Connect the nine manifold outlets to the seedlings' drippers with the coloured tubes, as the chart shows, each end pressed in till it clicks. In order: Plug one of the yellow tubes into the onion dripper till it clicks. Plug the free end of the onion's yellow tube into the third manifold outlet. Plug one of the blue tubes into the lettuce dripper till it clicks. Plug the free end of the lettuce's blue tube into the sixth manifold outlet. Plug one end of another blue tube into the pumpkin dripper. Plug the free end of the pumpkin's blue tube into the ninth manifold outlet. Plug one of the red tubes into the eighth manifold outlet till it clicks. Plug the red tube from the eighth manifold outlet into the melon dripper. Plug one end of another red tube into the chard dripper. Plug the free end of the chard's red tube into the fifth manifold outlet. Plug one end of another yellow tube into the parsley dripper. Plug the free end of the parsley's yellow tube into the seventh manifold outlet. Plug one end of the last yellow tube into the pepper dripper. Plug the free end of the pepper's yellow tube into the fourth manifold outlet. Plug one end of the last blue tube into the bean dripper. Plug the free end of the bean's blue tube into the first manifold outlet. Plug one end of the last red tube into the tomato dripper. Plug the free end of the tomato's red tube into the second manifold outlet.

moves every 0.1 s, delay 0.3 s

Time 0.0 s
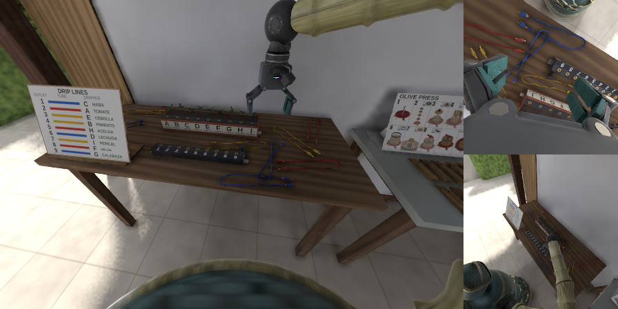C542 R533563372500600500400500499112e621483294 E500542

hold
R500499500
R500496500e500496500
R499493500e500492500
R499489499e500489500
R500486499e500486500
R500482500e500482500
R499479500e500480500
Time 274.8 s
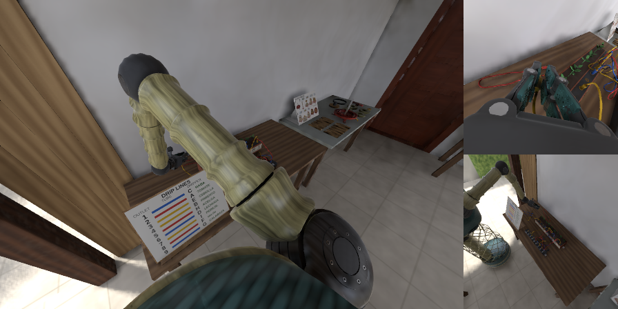C542 R426666433526547585596500471012e448529353 E455542

R527456480494525504500e535466505
R539466483493525505500e541471511
R549477485493525506500e546476516
R555485487494525508500e550479518
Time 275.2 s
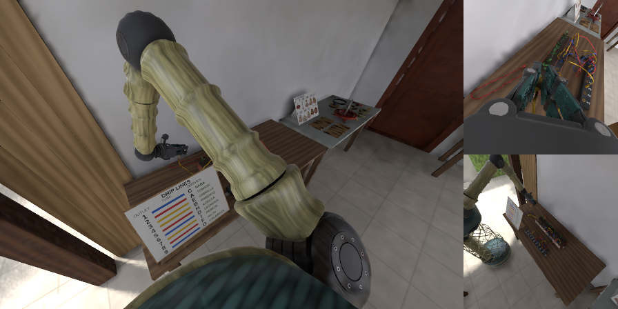C542 R432644423551553568580501440012e458511351 E455542

R556490489494524508500e553481518
R557492489494523509500e557483518
R557492488495522510500e562482516
R558494488496522511500e567483513
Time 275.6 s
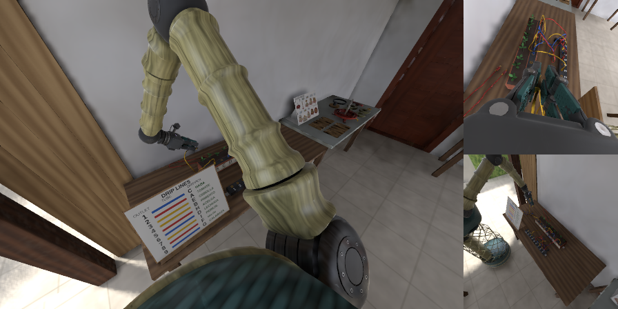C542 R452633416564564542554501416012e478499356 E455542

R557497489497522513500e572487511
R556503492498523514500e575492511
R554511495498523515500e575498511
R549522499500521516500e571507512
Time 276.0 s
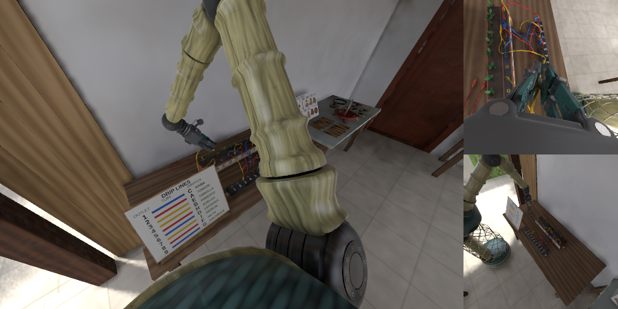C542 R476630411563576516524501403012e504492363 E455542

R545531502501521516500
R543535503503521516500
R542536503505520517500
R541535503507520517500e560516501
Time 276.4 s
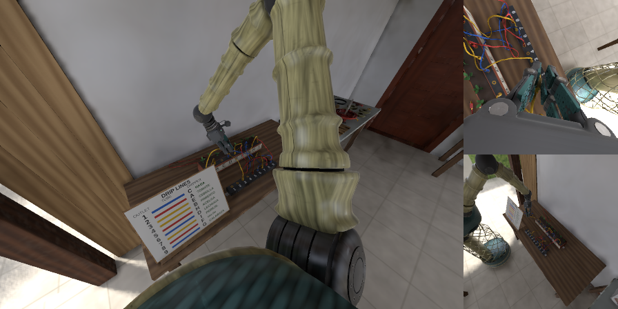C542 R499635409545589496491500400012e536491368 E455542

R540534502507520516500e556516498
R539535502509519516500e545514496
R537535502510519515500e533510496
R532535502511518514500e514507500
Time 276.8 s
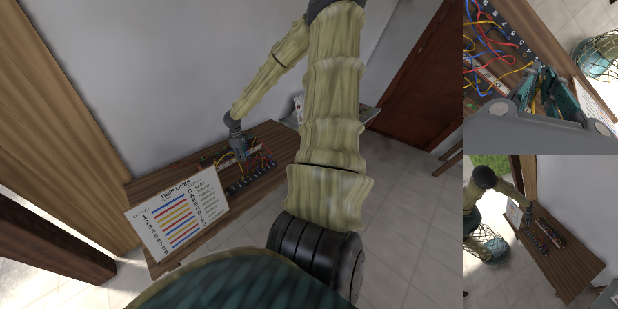C542 R518651410519598492460500408012e563498370 E455542

R525534502512516512500e489503507
R515528502510513509500
R506522502507509507500
R501520502506506505500
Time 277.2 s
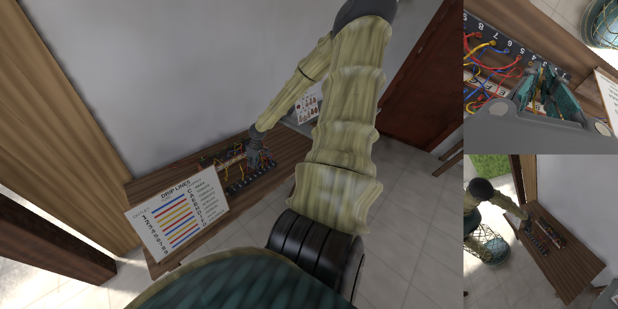C542 R534667411495600503436499423012e577504370 E455542

R496521506507506505500e426512522
R489522513508505506500e437521522
R486519517507503506500
R486513517506501505500
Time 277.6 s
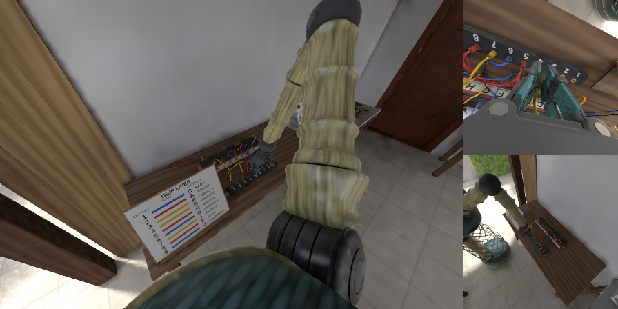C542 R538679413485598516425500434012e559505377 E455542

R488506514505501503500
R490501510503500501500
R493499505
hold
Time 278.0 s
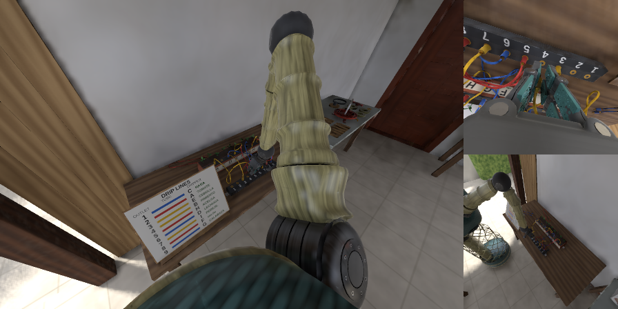C542 R534687419478594527421499439012e541514384 E455542

hold
R501500500500500501500
hold
hold
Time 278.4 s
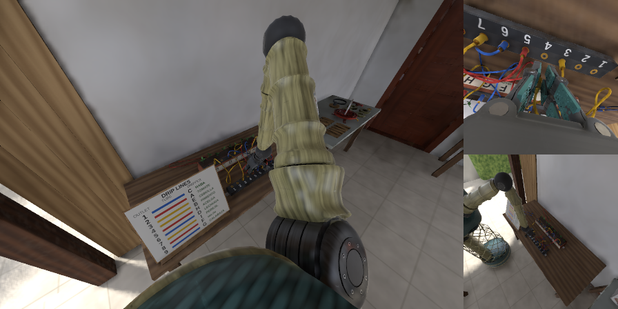C542 R531687422478593529421500439012e538515385 E455542

hold
hold
R499499499
hold
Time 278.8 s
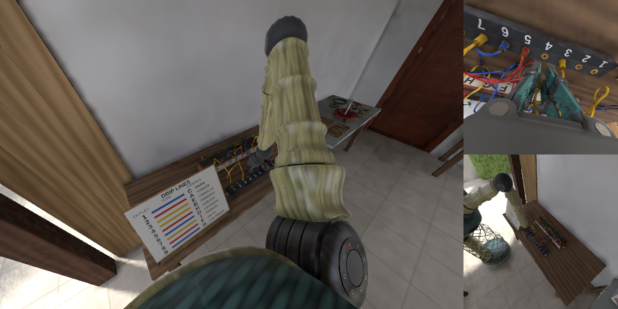C542 R531687422477593529421500439012e539515385 E455542

hold
R503507494501500500500
R505514490
R505520490502500501500
R505521492
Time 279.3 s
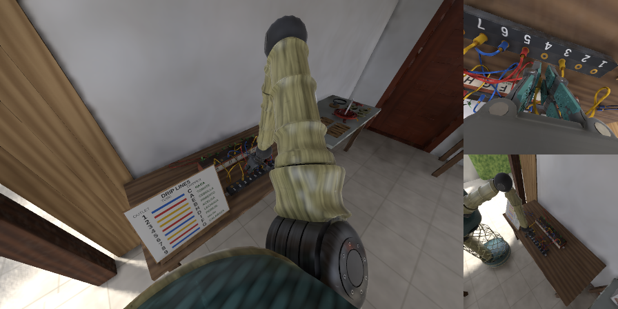C542 R531687422477593529421500439012e539515385 E455542

R504518494501500501500
R501513497
R499508499
R499505499
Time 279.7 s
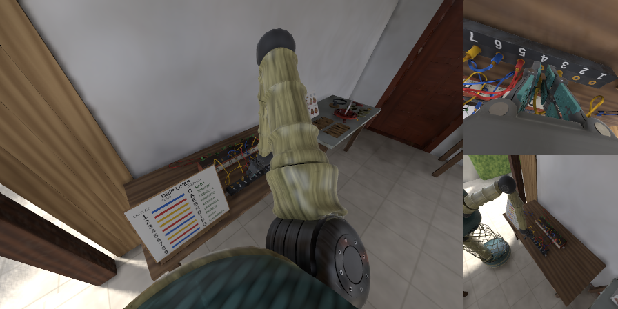C542 R533695418476592531421500438012e533523389 E455542

hold
hold
hold
R499502500
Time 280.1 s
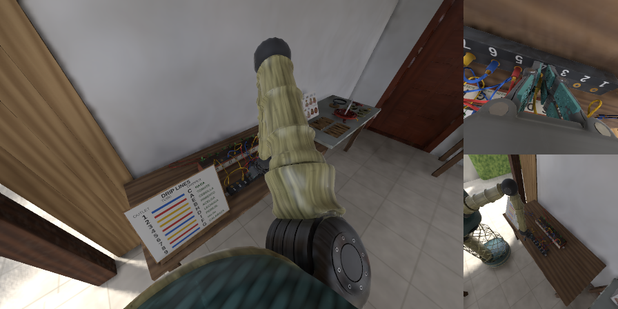C542 R534699418475591532421500439012e532527391 E455542

hold
R499502499
R499502498
R501502499
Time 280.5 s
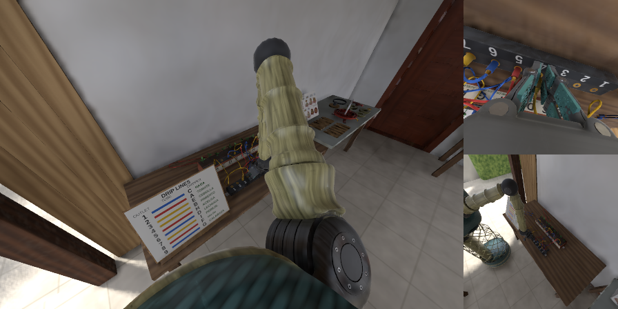C542 R533699418475591532421500439012e532527391 E455542

R502502500
R501502500
R500502499
hold
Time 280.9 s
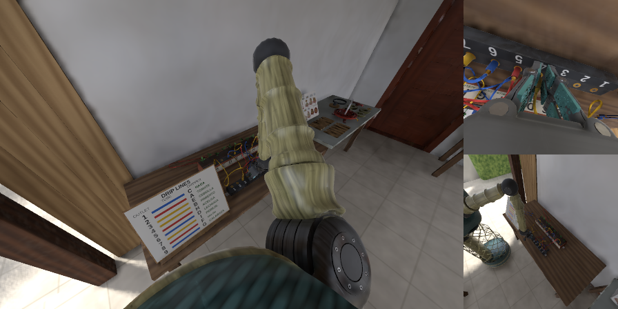C542 R533699418475591532421500439012e532527391 E455542

hold
R500503499498500499500
R500504499497500498500
R500506499495500497500
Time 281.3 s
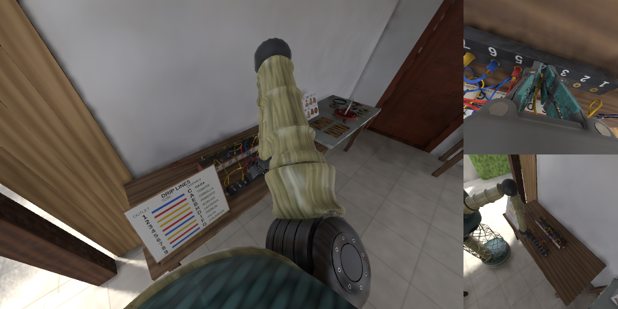C542 R534699418475591532421500438012e533527391 E455542

R500508499493500495500
R500510499492500494500
R500511499493500494500
R500512499495500496500
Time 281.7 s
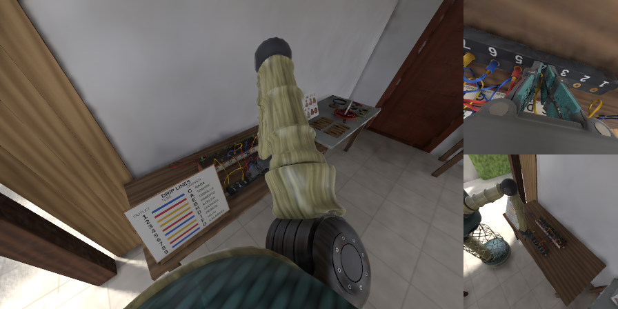C542 R533699419476592530421500439012e534527391 E455542

R501512498
hold
hold
hold
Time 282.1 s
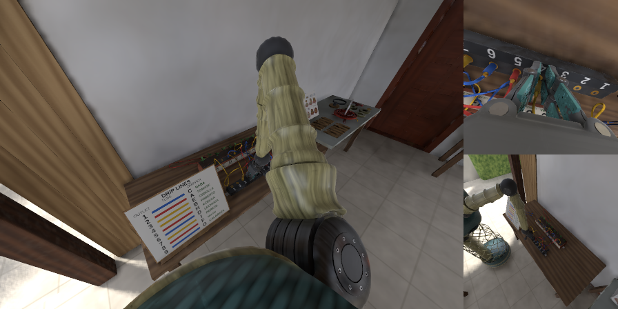C542 R533701419482595524421500439012e535527391 E455542

R501502497
R501498497
R501497498
hold
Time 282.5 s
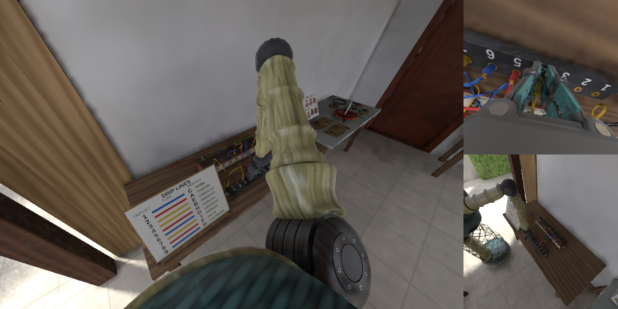C542 R533701419482595524421500439012e534527391 E455542

hold
hold
hold
hold
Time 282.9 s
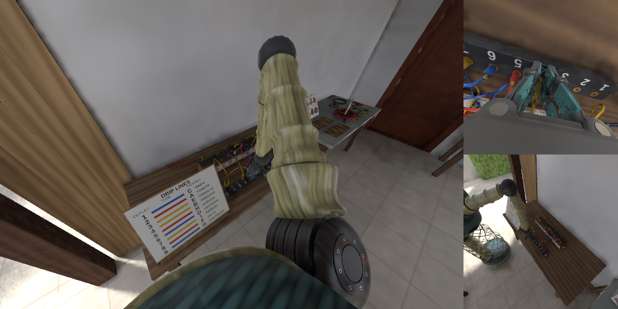C542 R533700418483596522421500439012e536526390 E455542

R500499499499500499500
R500499498498500498500
R501499498497500498500
R501500498497500498500
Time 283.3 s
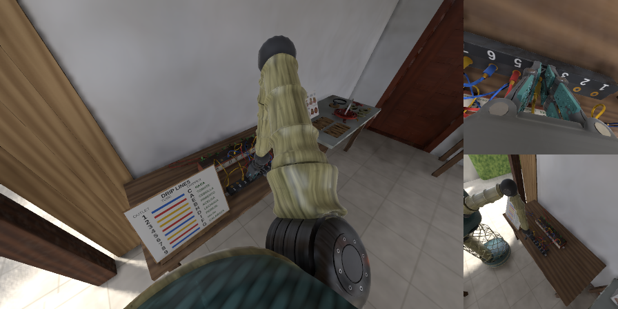C542 R533701418483596522421500439012e536526390 E455542

R501500499497500497500
R501500499496500497500
R500500500496500497500
R500501500497500497500
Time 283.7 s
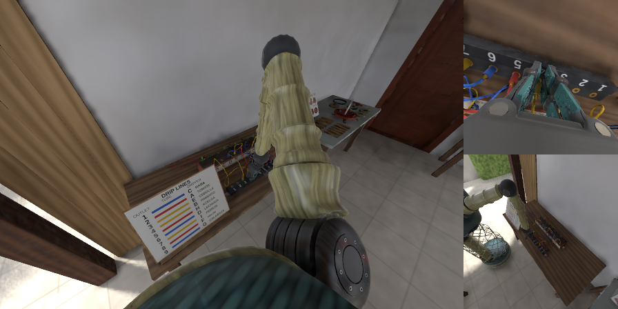C542 R534700417486597518421500439012e539525390 E455542

hold
hold
R499499500
R499497501
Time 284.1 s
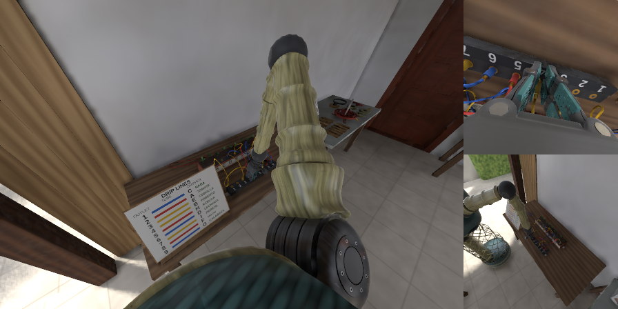C542 R534700418490599513421500439012e544525390 E455542

R497497503
R495498505
R496501504
R497503502
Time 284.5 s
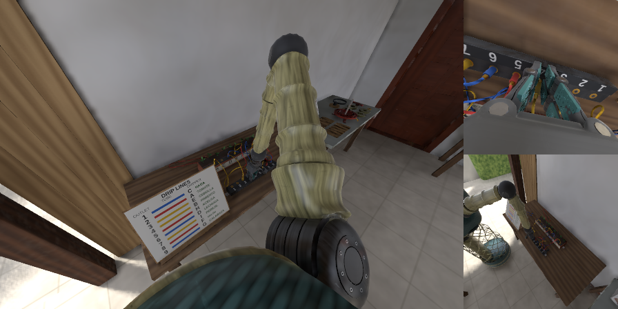C542 R534700418491599513421500439012e544524389 E455542

R499504500
R500503499
R500503499
hold
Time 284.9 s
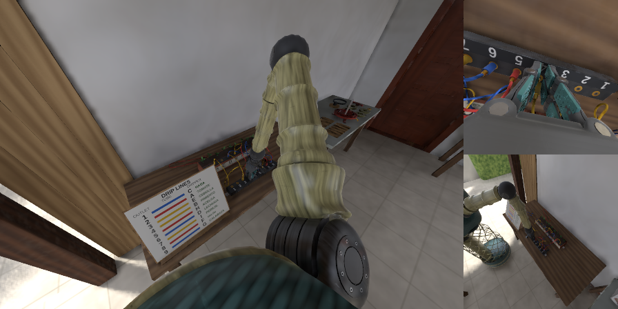C542 R532700420491599513421500439012e545525390 E455542

R499502499499500500500
hold
hold
R500502498499500500500
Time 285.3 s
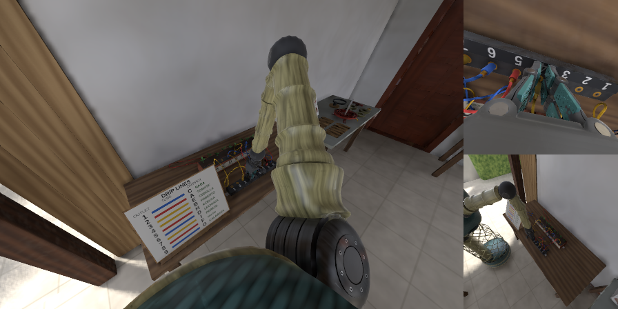C542 R532701420491599513421501439012e544526390 E455542

R501501497498500499500
R502500496496500497500
R503500495495500496500
R503500494495500497500
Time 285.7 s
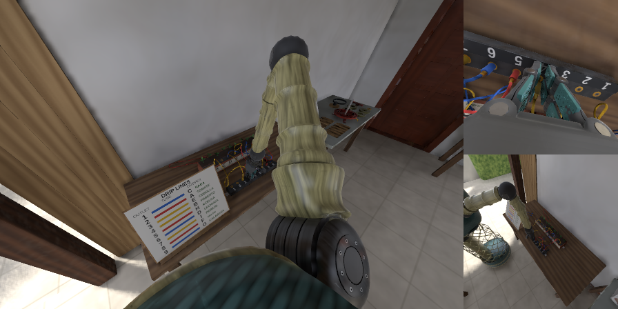C542 R532701420490599513421500439012e546526390 E455542

R503501494496500497500
R502503496497500498500
R501505497
hold
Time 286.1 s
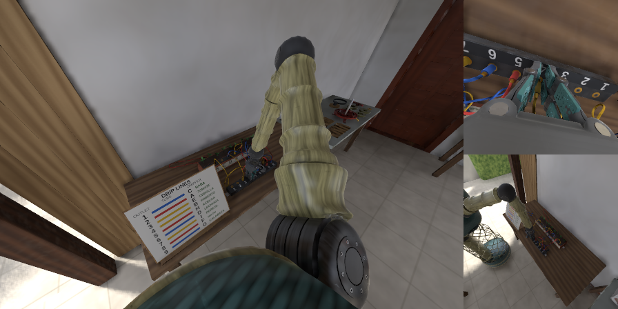C542 R533701419494600508421500439012e551526390 E455542

hold
hold
hold
hold
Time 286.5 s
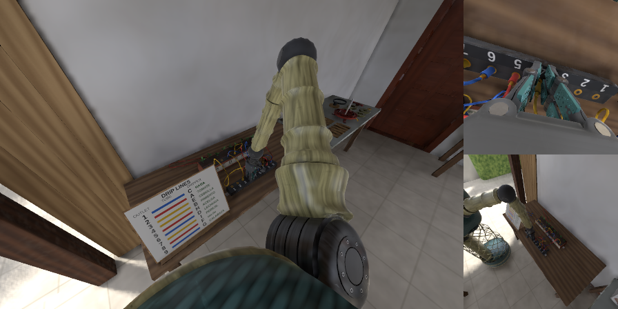C542 R533701419495600506421500439012e552527390 E455542

hold
hold
hold
R501502497498500499500
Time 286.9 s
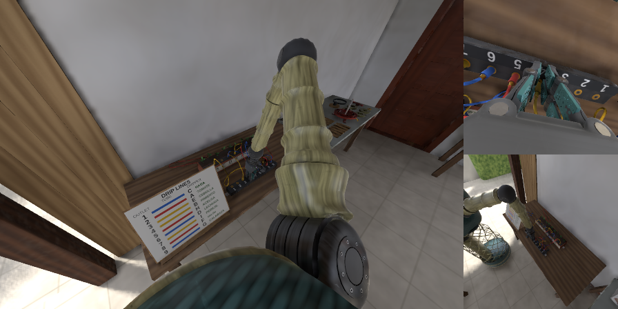C542 R533701419495600506421500439012e552527390 E455542

R501502498498500498500
R501503498498500498500
R500505498e510507501
R501505498498500499500e511507501
R501506498e507507502
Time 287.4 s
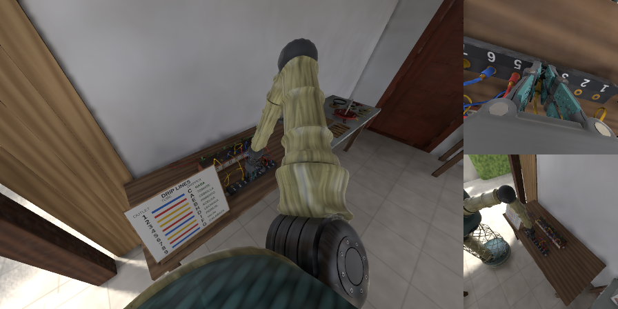C542 R533701419496600505421500439012e552527390 E455542

Re504506502
hold
hold
R501506498498499499500
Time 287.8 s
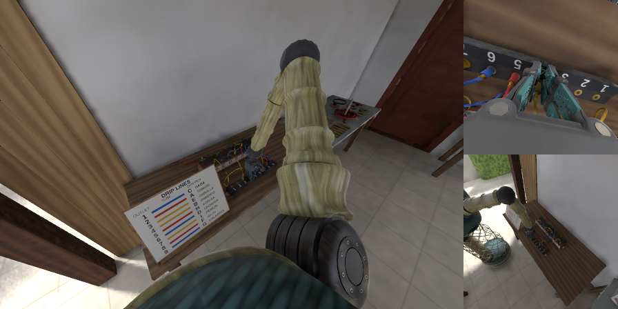C542 R533701419497600505421500439012e554528390 E455542

hold
R501505498498500499500
hold
hold
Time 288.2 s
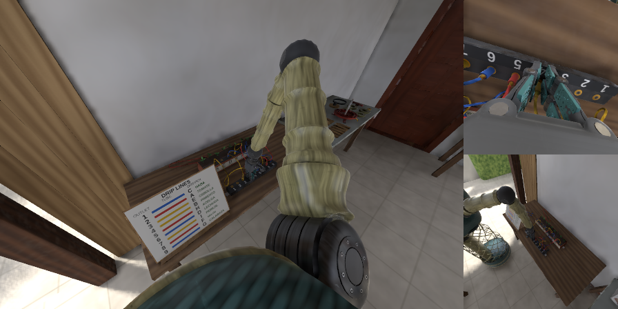C542 R533701419497600505421500439012e555528390 E455542

R500507498
R500508499498500499500
R500510499
R500512499
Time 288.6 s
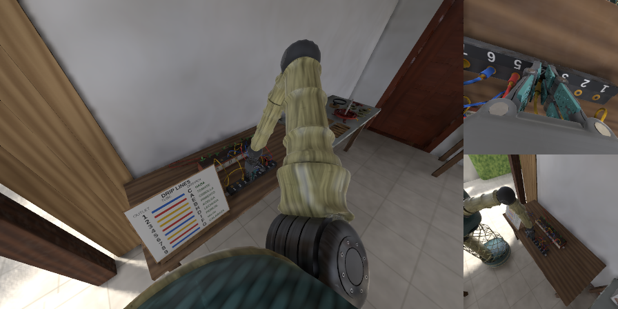C542 R533701419497600504421500439012e555528390 E455542

R500512499
R500510499
hold
hold
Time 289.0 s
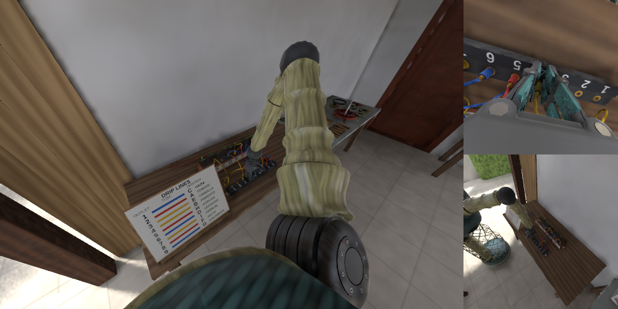C542 R533703419498600504421500439012e554529391 E455542

R500505499499499500510
R500500499500499500507
R501497499502500502500
R500495499504500504500
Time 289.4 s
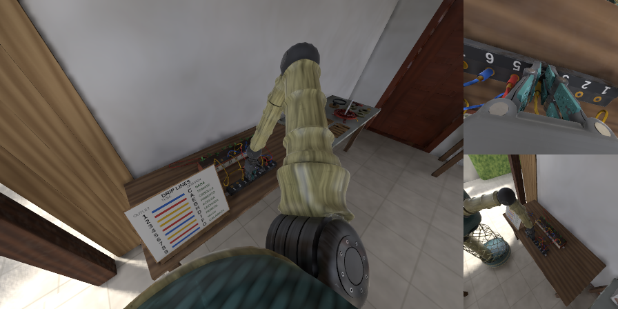C542 R533703419498600503421500439012e555530391 E455542

R499493499505500504500
R499493499505500504500
R500496500504500502500
hold
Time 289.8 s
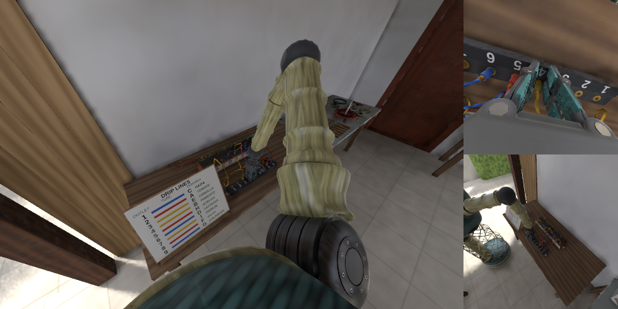C542 R533702418496600505421500439019e555528390 E455542

R500500499500500500500
R500499499500500500481
hold
R499500499500500500500
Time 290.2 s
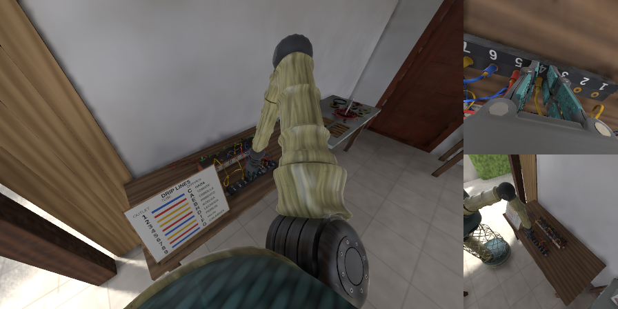C542 R533700419492599511421501439019e548525389 E455542

hold
hold
hold
hold
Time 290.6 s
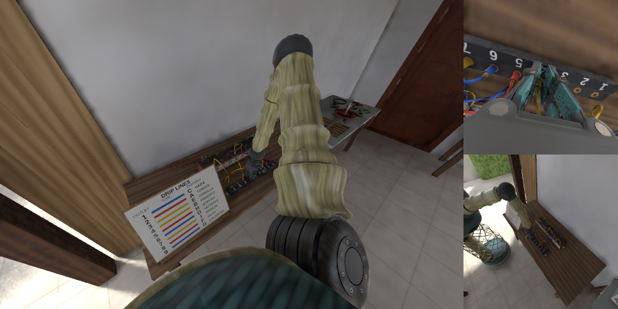C542 R533700419492599511421500439012e548525389 E455542

R499501500
R499502500
R499505500
R499508500
R500510500
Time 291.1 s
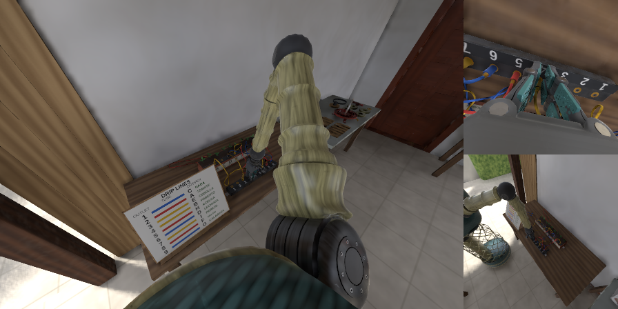C542 R533700419492599511421500439012e548525390 E455542

R500509500
R500509500
hold
hold
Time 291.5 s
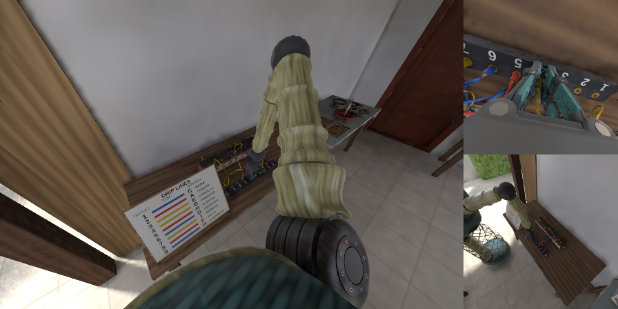C542 R533701419491599512421500439012e546526391 E455542

hold
R500502499
R500499499
R500498499
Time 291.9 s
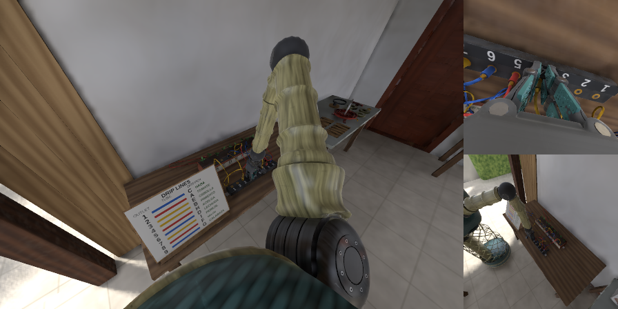C542 R533701419491599512421500439012e546526391 E455542

hold
hold
hold
R500498499500500500512
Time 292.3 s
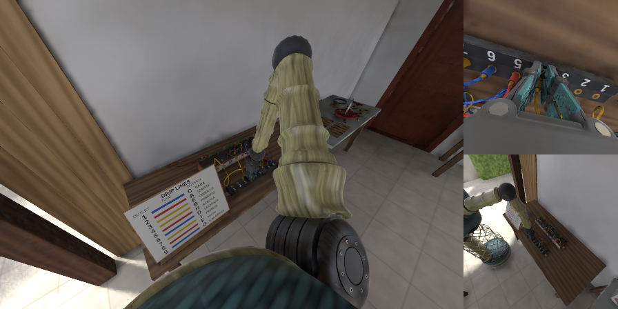C542 R533701418492599510421500439012e547526390 E455542

hold
hold
hold
R499499500
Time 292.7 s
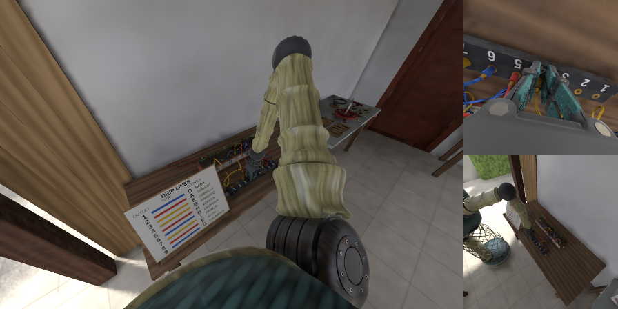C542 R533701419492599510421500439021e547526390 E455542

R500495499
R502490497
R503480495
R504471494
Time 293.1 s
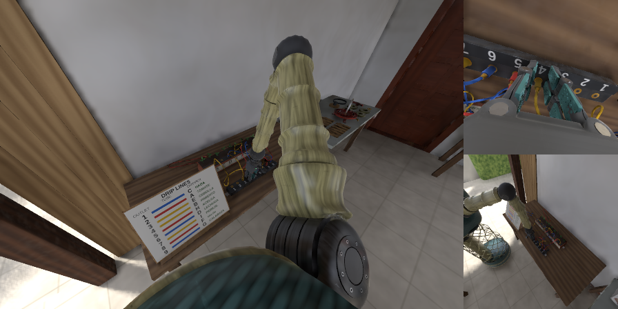C542 R533700419492599510421500439024e548526390 E455542

R505465493
R505463492
R504459491499499500500
R502455492499498499536
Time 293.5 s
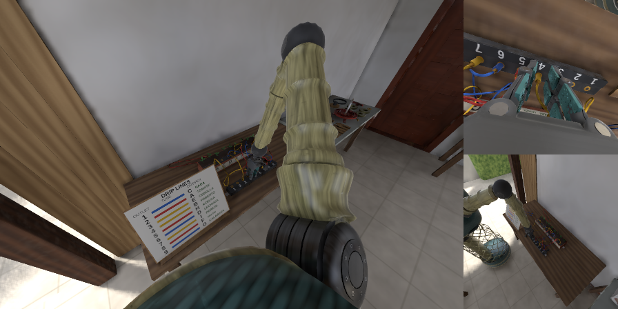C542 R535691417492599511421500439024e552518386 E455542

R492451493497493497500
R479448494494488494500e536479472
R469448497493485493500e524485480
R464451499492483492500e507488488
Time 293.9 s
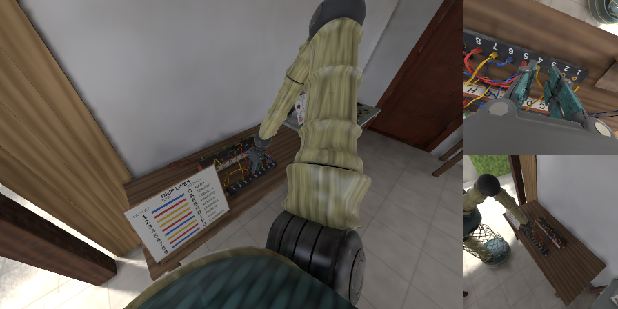C542 R536672413492599510423500437032e565504375 E455542

R459455500492482490500e490491496
R454460500493481490500
R448469499493481489500
R443480498494481489500
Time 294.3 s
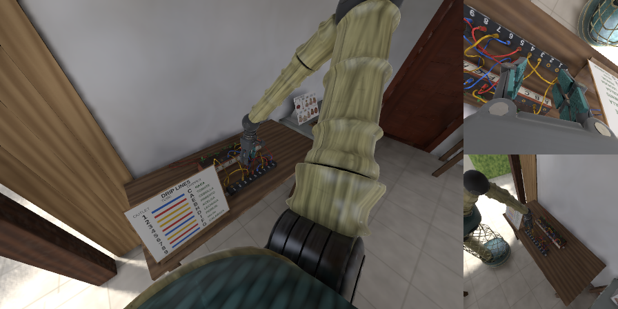C542 R523651412502600499439500421060e574496365 E455542

R439491497495481489500e438503516
R438497497496482489500e434507515
R439499496497483490500
R439499496498483490500
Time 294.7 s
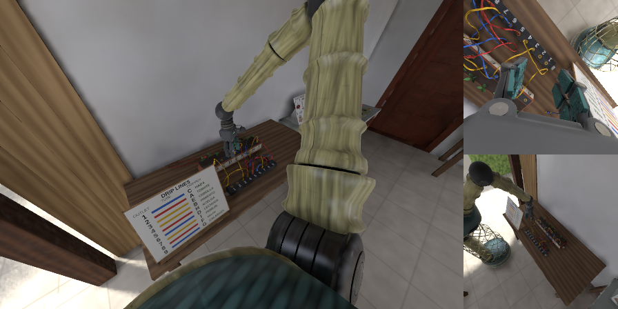C542 R500639412520598493464501407060e558493368 E455542

R439498495499482490500
R439499495499482489500e431511497
R440500495500482489500e433514493
R441502496501483490500e433515489
